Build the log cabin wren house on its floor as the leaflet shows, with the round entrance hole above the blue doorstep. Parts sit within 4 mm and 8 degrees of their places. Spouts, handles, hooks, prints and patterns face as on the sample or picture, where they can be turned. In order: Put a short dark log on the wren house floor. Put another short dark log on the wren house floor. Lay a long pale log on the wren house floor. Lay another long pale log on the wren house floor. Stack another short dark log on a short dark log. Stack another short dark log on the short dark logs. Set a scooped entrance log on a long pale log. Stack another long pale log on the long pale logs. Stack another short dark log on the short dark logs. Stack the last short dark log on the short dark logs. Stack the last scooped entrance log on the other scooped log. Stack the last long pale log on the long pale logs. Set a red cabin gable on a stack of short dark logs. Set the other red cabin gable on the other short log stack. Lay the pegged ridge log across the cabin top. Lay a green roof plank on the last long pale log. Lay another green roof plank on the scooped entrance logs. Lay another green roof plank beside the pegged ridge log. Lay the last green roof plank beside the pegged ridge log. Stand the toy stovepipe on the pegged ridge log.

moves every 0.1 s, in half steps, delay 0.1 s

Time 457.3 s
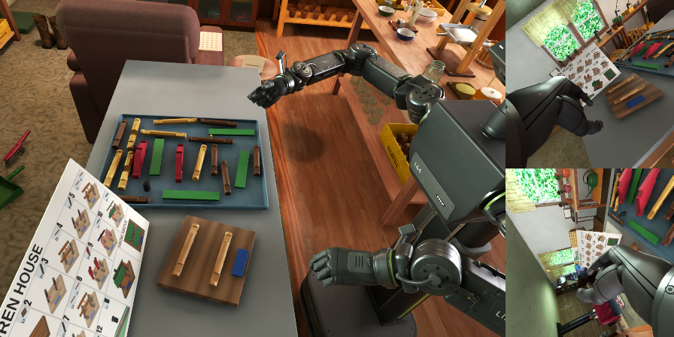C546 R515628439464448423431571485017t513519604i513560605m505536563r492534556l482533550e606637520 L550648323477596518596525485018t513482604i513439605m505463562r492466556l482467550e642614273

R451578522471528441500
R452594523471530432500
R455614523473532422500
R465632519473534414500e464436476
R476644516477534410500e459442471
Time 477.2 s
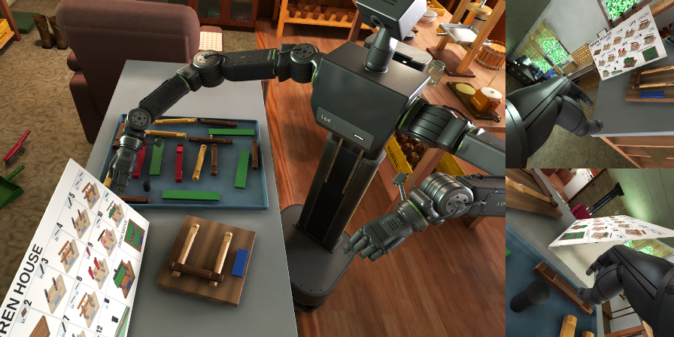C546 R426700408480592466501466406015t512520604i513559606m506537562r491534555l482533550e483647497 L568648337471596500584525549018t513482604i513439605m505463562r492466556l482467550e678617358

R504542501500502503500
R506544500
R506538500
R504530501
R506518503501500501500
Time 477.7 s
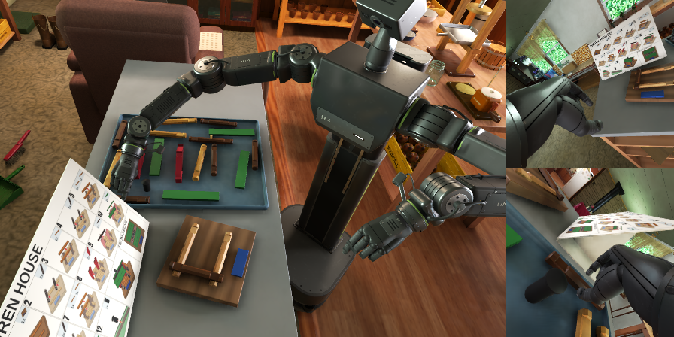C546 R426707408479592466501466406015t512520604i513559606m506537562r491534555l482533550e484651495 L568648337471596500584525549018t513482604i513439605m505463562r492466556l482467550e678617358

R506510508504500501500
R506504514508500500500
R506502517523500500500
R507502516535500501500
R507500510541500501500
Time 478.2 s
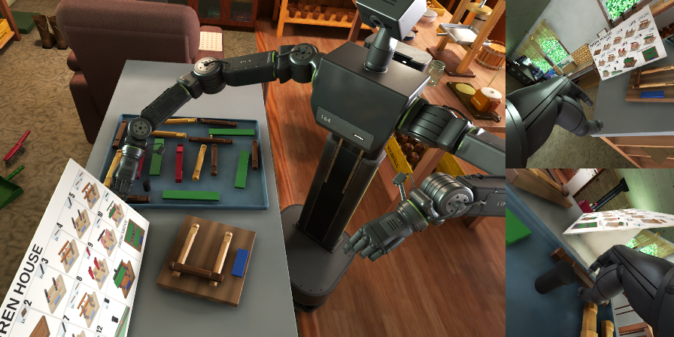C546 R426710410479594474501474403015t512521604i513559606m506537562r491534555l482533550e484650494 L568648337471596499584525549018t513482604i513439605m505463562r492466556l482467550e678617358

R506500506541500501500e491462443
R506500503537500500500e495468442
R506500500533500501500
R506498500524500501500
R507498501
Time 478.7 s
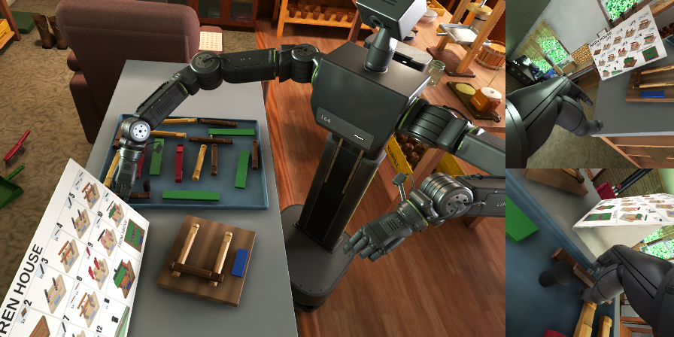C546 R426711411479598495501496400015t512520604i513559606m506537562r491534555l482533550e482644489 L568649337472596500584525549018t513482604i513439605m505463562r492466556l482467550e678617358

hold
hold
hold
Rt501502500i500496500
Rt500504500i500494500
